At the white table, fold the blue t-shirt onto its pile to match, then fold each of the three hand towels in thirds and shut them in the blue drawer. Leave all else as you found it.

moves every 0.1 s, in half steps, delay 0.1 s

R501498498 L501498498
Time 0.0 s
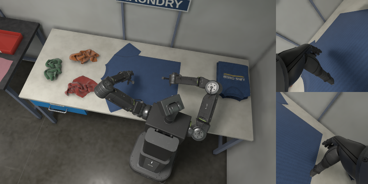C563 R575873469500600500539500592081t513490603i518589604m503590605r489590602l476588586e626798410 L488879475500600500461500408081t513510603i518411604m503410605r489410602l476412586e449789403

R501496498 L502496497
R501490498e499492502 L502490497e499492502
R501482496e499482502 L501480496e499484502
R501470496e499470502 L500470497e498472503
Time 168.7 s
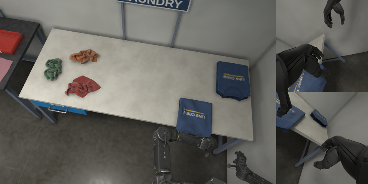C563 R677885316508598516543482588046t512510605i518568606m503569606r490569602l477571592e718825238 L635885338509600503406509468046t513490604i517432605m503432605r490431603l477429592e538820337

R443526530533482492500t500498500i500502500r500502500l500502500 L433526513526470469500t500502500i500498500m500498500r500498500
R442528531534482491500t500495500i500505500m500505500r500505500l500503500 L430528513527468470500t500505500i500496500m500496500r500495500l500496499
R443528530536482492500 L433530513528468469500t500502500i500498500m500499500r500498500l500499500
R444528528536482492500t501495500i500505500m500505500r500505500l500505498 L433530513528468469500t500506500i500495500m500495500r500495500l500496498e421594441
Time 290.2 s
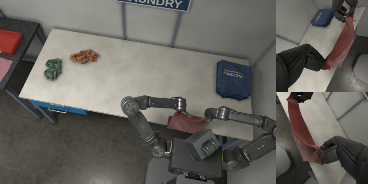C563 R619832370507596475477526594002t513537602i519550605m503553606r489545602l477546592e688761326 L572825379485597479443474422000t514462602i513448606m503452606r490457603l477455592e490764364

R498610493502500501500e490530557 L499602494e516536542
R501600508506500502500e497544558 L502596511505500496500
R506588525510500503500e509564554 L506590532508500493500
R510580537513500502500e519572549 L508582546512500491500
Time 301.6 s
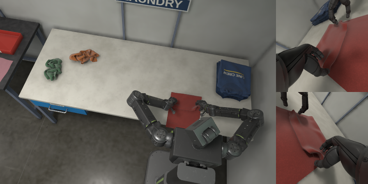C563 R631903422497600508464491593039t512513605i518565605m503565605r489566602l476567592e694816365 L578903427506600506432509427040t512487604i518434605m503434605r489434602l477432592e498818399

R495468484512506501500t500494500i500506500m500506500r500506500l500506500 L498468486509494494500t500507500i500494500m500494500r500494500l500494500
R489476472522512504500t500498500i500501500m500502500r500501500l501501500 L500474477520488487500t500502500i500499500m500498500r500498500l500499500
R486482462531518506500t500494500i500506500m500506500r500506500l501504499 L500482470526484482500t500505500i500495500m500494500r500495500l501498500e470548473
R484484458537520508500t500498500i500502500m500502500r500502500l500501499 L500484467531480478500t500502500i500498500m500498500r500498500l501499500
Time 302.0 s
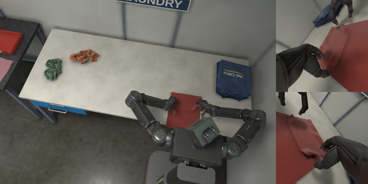C563 R631899420497599512466487593048t512509605i518570605m503570605r489570603l477573592e696817363 L578899426508599510434513426050t512492605i518429605m503429605r489429602l476427592e495819398

R484484458538522509500t500496500i500504500m500504500r500504500l500502500 L501486466531478478500t500504500i500496500m500497500r500496500l500497499
R484486458538522509500t500497500i500503500m500503500r500503500 L501486466532478477500m500498500l500497499
R483486460538522509500 L501486466532478477500
R482486457538522509500t500498500l500503499 L501486466532480477500t500502500i500499500m500498500r500499500
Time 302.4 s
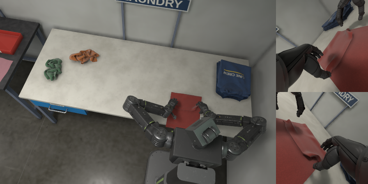C563 R628896414495595532478468592056t512505605i518574606m503574605r489574603l477575592e699827356 L578896422516595528445532423057t512495605i518426605m503426605r489425602l477424591e491828393

R482486457538520509500m500501500l500503499 L501486466532480477500
R483486460538520509500 L502488467530480477500
R486492469528514506500 L501492476522484484500
R492496481 L502496484513492490500
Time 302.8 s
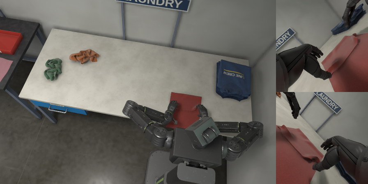C563 R626894409496586551490449585060t512503605i518575606m503576605r489576603l477577591e698837351 L579894417523586546459551425060t512497605i518425605m503424605r489424602l477423591e490837389

L500498493
hold
hold
hold
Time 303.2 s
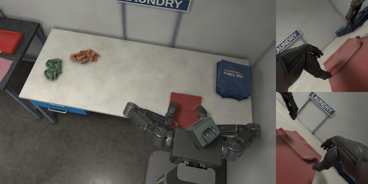C563 R625893407496582557494443582060t512503605i518575606m503576605r489576603l477577591e697841351 L579893416525582551464557426060t512497605i518425605m503424605r489424602l477423591e491840388

B496500500
B486500500
B471500500
R499496492502500501500 B457501500
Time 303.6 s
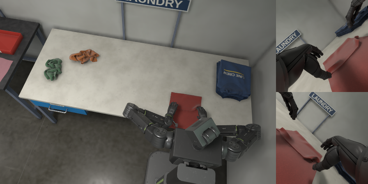C563 R624894404496582557494443582060t512503605i518575606m503576605r489576603l477577591e696841348 L578894413525582551464557426060t512497605i518425605m503424605r489424602l477423591e490840386

R498494489 B446501500
B440501500
B439501501
B444501501
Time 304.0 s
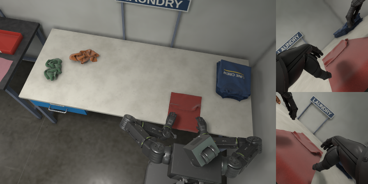C563 R620893381496582557494443582060t512503605i518575606m503576605r489576603l477577591e692841328 L573893389525582552464557427060t512497605i518425605m503424605r489424602l477423591e486840365

B453501500
B465500500
B480500500
hold
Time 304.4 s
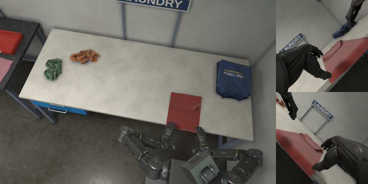C563 R616893363496582557494442582060t512503605i518575606m503576605r489576603l477577591e688841308 L570893372525582552464558427060t512497605i518425605m503424605r489424602l477423591e482840346

hold
hold
hold
hold
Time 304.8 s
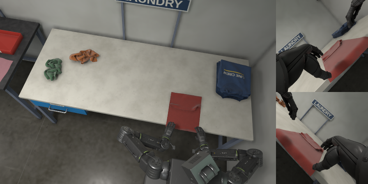C563 R616894364496582557494443582060t512503605i518575606m503576605r489576603l477577591e688841307 L570894373525582551464557426060t512497605i518425605m503424605r489424602l477423591e482840344

hold
hold
hold
hold
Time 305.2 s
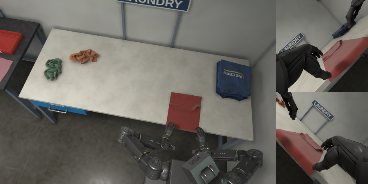C563 R616893363496582557494443582060t512503605i518575606m503576605r489576603l477577591e688841307 L570893372525582551464557426060t512497605i518425605m503424605r489424602l477423591e482840344

hold
hold
R503502530497500500500r500498500l500498501e498504499
R507506560496500499500t501506500i500497500m500498500r500496500l500496501e494502508
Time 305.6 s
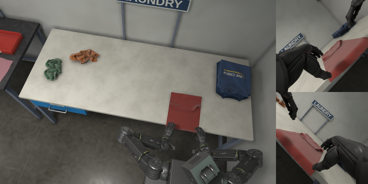C563 R616893363496582557494443582060t512503605i518575606m503576605r489576603l477577591e688841307 L570893372525582551464557426060t512497605i518425605m503424605r489424602l477423591e482840344

R510508587493500500500t500501500i500499500r500499500l500498501
R513508597t500503500i500496500m500495500r500496500l500497500
R513508600494500501500i500499500m500499500
R513508600494500501500t500509500i500496500m500498500r500496500l500496500e476486542
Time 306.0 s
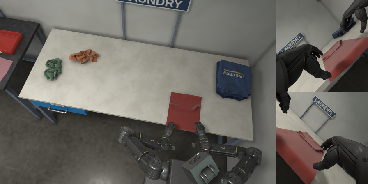C563 R617895376496584554494446584053t513506605i518572606m503572605r489572603l477573592e686841309 L570893372525582551464557426060t512497605i518425605m503424605r489424602l477423591e482840344

R513508600493500500500t500500499i500498500m500498500l500499500e473482547
R512506601493500500500t500503500i500496500m500495500r500496500l500496500e469482549
R512506601493500500500t500502500i500495500m500495500l500497500e467486548
R510506600493500500500t500505500i500498500m500499500r500496500l500496500e463488547
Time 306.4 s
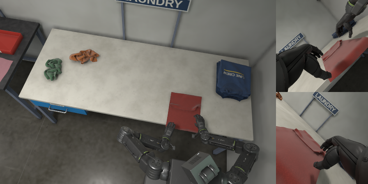C563 R619897392496586551494449586046t513510605i518569606m503569605r489567603l477569592e682838316 L570893372525582551464557426060t512497605i518425605m503424605r489424602l477423591e482840344

R511506598493500500500t501515498i500494499m500497499e460490547
R509506594t500503500i500497500m500496500e457490545
R509502569496502499500t500507499i500494500m500495500e465496534
Rt499495500i500500501m500498500e480496520
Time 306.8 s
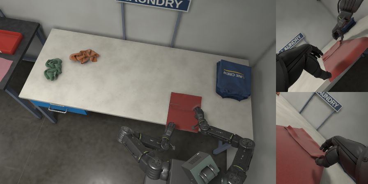C563 R620899408496588547493453588033t513519604i518563605m503565605r489565603l477566592e676837323 L570893372525582551464557426060t512497605i518425605m503424605r489424602l477423591e482840344

Rt500496500i500501500
hold
hold
hold
hold
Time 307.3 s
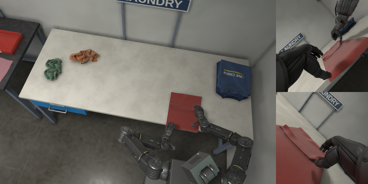C563 R621899411497588546494453588036t513515604i518564605m503563605r489565603l477566592e674836325 L570893372525582551464557426060t512497605i518425605m503424605r489424602l477423591e482840344

R500500500
hold
R500502500
R501500498
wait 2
R505510506504496501500
R509522512510492500500
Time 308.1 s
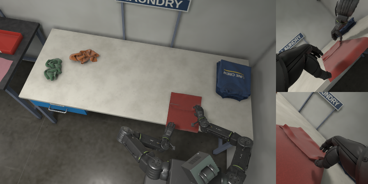C563 R621899411497588546494453588036t513515604i518564605m503563605r489565603l477566592e674837325 L570893372525582551464557426060t512497605i518425605m503424605r489424602l477423591e482840344

R514532518513490502500
R516534519516490502500
R514536521516490502500
R513534520514490501500
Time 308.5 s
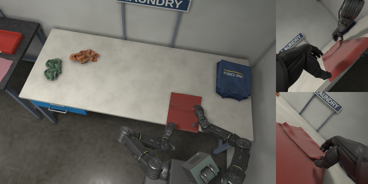C563 R623903414494586551490448585036t513515604i518564605m503563605r489564603l477566592e673841324 L570893372525582551464557426060t512497605i518425605m503424605r489424602l477423591e482840344

R507526520
R503514522e475516506
R499504524e475506514
R497498528e474500518
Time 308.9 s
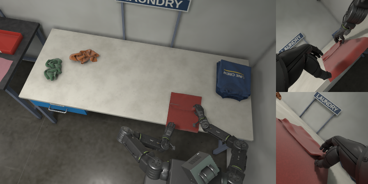C563 R624908418491582556487443581036t513515604i518564605m503563605r489564603l477566592e670847322 L570893372525582551464557426060t512497605i518425605m503424605r489424602l477423591e482840344

R497498528e474502518
R498498526e474502515
R498498519e480502510
Re488502506
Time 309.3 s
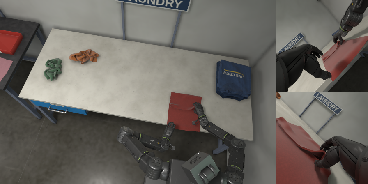C563 R624908423491582556487443581036t513515604i518564605m503563605r489564603l477566592e666847325 L570893372525582551464557426060t512497605i518425605m503424605r489424602l477423591e482840344

Rt499499501
hold
hold
hold
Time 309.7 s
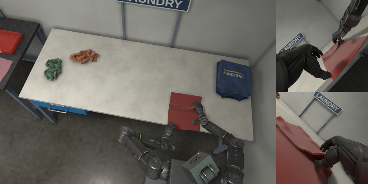C563 R623908424491582556487443581036t512515605i518564605m503563605r489564603l477566592e665847326 L570893372525582551464557426060t512497605i518425605m503424605r489424602l477423591e482840344

R501500496t500503500i500498500m500499500r500497499l500499500
R502502494t500504499r500494499l500494500
R502504491t501510498i500495499m500498500r500494500l500494500
R502504491t500505500i500496500m500496500l500497500
R500504490t500503500i500496500m500495500r500496500l500495500
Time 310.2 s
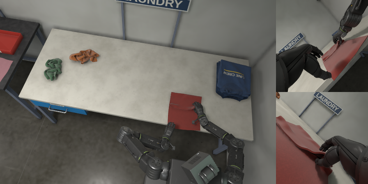C563 R623908424491582556487443581027t513521604i518560605m503562605r489559602l477561592e665847325 L570893372525582551464557426060t512497605i518425605m503424605r489424602l477423591e482840344

R500504490502500501500t499502500i500496500m500495500r500495500
R501504488t500503500i500496500m500495500r500495500l500495500
R503504490t500503500i500496500m500495500r500495500l500495500
R502504491t500503500i500496500m500495500r500495500l500495500
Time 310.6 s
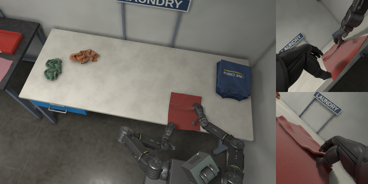C563 R624909422491582557487443581018t513525604i518555605m503555605r489553602l477556592e665848324 L570893372525582551464557426060t512497605i518425605m503424605r489424602l477423591e482840344

R502504491t500503500i500496500m500495500r500495500l500494500
Rt500503500i500496500m500495500r500494500l500494500
R500502493t500503500i500496500m500495500r500494500l500494500
Rt499503500i500495500m500495500r500494500l500494500
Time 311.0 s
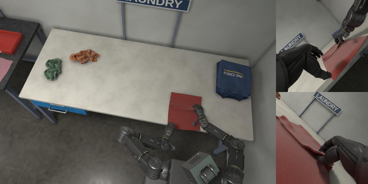C563 R624910421491582557487443581009t513529604i518550605m503550605r489547603l477548592e666849324 L570893372525582551464557426060t512497605i518425605m503424605r489424602l477423591e482840344

Ri500495500m500494500r501493499l500494500
Rt499504500i500495500m500494499r501493499l500494500
Ri500494499m500493499
Rt500505500i500493499m500493499
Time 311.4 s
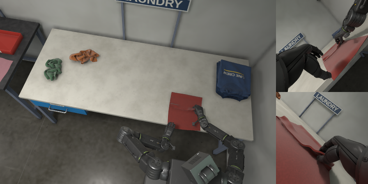C563 R624910421491582557487442581004t513530605i518546606m503546606r489542603l476541592e666849323 L570893372525582551464557426060t512497605i518425605m503424605r489424602l477423591e482840344

Rt500502500m500492499r500497499
Ri500494498m501497498
R501498498t500511497i499494498m501494497r501497498
R501488498t501519494i498491497m501492496r501496498
R502476501t501524491i498488495m501490495r501496498
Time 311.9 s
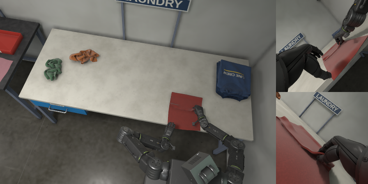C563 R624910421491582557487442581002t513529606i519543606m503544607r489541603l476540592e666849323 L570893372525582551464557426060t512497605i518425605m503424605r489424602l477423591e482840344

R502468501
R502464501e513472510
R500460500
R499464502
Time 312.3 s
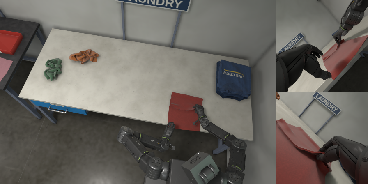C563 R624905422491582557487443581000t514531605i519543606m503543607r489538602l476540592e669845324 L570893372525582551464557426060t512497605i518425605m503424605r489424602l477423591e482840344

R502474501t501522491
hold
hold
hold
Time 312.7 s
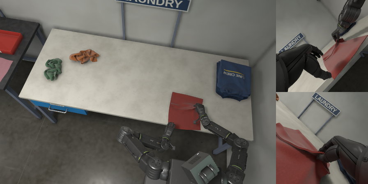C563 R624902422491582557487443581000t514531605i519543606m503543607r489538602l476540592e670843325 L570893372525582551464557426060t512497605i518425605m503424605r489424602l477423591e482840344

hold
hold
R498508496
R498520496
R496530495
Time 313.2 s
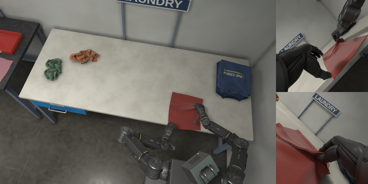C563 R624902422491582557487443581000t514531605i519543606m503543607r489538602l476540592e670843325 L570893372525582551464557426060t512497605i518425605m503424605r489424602l477423591e482840344

R499534494
R499534494
R499532494
R498524493
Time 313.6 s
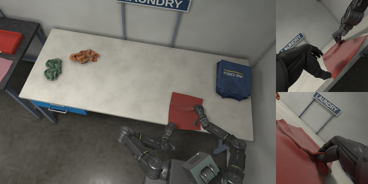C563 R624908421491582557487443581000t514531605i519543606m503543607r490538601l476540592e668847324 L570893372525582551464557426060t512497605i518425605m503424605r489424602l477423591e482840344

hold
hold
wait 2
R500498503t501520492i498489496m501493496r501500500l500501500
R501496506t500514495i498494497m500496497r500503500l500503500
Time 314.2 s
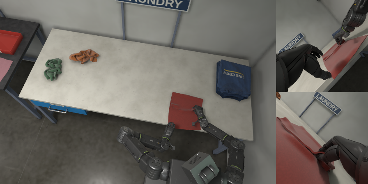C563 R624910421491582557487442581000t514531605i519543606m503543607r489538601l476540592e666849323 L570893372525582551464557426060t512497605i518425605m503424605r489424602l477423591e482840344

R500492507t499501498i499504499m500506498r500510501l500509500
R498492509t499503499i498501499m500502499r500506501l499506500
R497488508t499497499i499505499m501506499r500508500l500508500
R496488505t499497500
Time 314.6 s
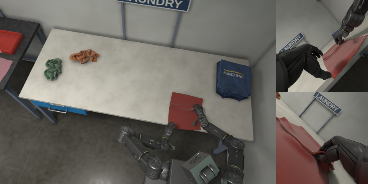C563 R624909422491582557487443581002t513532605i518547605m503547605r490546602l476547592e665848324 L570893372525582551464557426060t512497605i518425605m503424605r489424602l477423591e482840344

R498488496t499491499i500509499m500509499r500508500l500507500
R501490486t500497500i500503500m500503500r500503500l501504500
R503490480t500493500i500506500m500506500r500507500l500507500
R504490475t500496501i500503501m500503501e519488494
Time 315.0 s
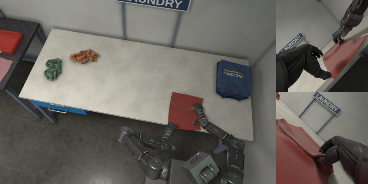C563 R623908422491582557487443581015t512526604i518553605m503554605r490552602l476553592e666848324 L570893372525582551464557426060t512497605i518425605m503424605r489424602l477423591e482840344

R504488468t500491500i500509500m500509500r500510500l500509500
R502486461t500497500i500503500m500503500r500503500l500503500
R501484456t500494500i500506500m500506500r500506500l500507500
R499482452t500498500i500502500m500501500r500501500l500502500
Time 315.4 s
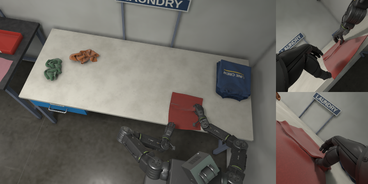C563 R624906418491582557487442581029t512519604i518560605m503560605r490561602l477561592e670846323 L570893372525582551464557426060t512497605i518425605m503424605r489424602l477423591e482840344

R497476438500502500500t500493500i500507500m500507500r500507500l500507499
R490472423500506500500t500498500i500502500m500502500r500502500l500502499e542484471
R487468410500508500500t500494500i500506500m500506500r500506500l501506500e541484468
R485466406500510500500t500498500i500502500m500502500r500502500l500502500e538486469
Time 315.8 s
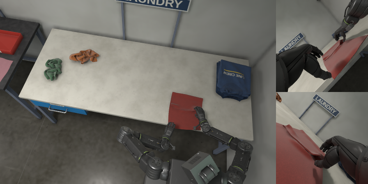C563 R623903409492582557488442581039t512514604i518565605m503565605r490566602l476567592e677844318 L570893372525582551464557426060t512497605i518425605m503424605r489424602l477423591e482840344

R486466405500510500500t500493500i500507500m500507500r500507500l500507500e535490466
R486468405500510500500t501498500i500501500m500502500r500502500l500501500e531496466
R486478402503508500500t501494500i500505500m500505500r500505500l500504500e525504464
R484490398504506501500t500498500i500502500m500502500r500502500l500501500e520516460
